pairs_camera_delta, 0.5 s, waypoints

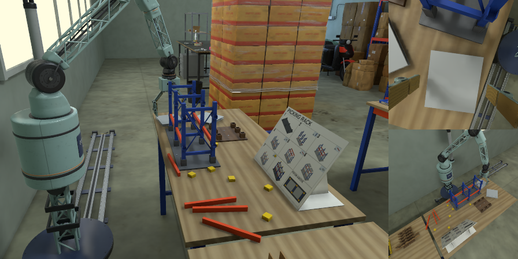R -159 -102 1891, -1 93 37, -93 13 -35, 168. Base. Camera 658, 1 -93 -37

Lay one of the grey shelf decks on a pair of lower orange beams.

position x=-1 y=+27 z=+13 rotation rx=+0.0 ry=-0.1 rz=+0.3 | base forward=+0 left=+0 turn_left=+0.0
